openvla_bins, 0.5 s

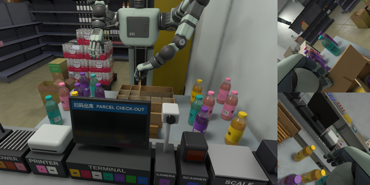R -187 -186 760, -1 87 49, -12 49 -86, 81, tips 13 -10 103, 18 89 104, 3 90 105, -11 90 102. L 9 -72 842, -19 81 56, 97 23 0, 0, tips 14 -37 104, 18 -46 105, 2 -45 104, -10 -45 101. Base. Camera 468, 0 -87 -49

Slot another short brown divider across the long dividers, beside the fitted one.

128 128 128 128 128 128 255 128 128 128 128 128 128 128 128 128 128 128 128 128 127 131 128 134 131 0 127 129 128 128 129 127 128 128 128 128 128 128 128 128 128
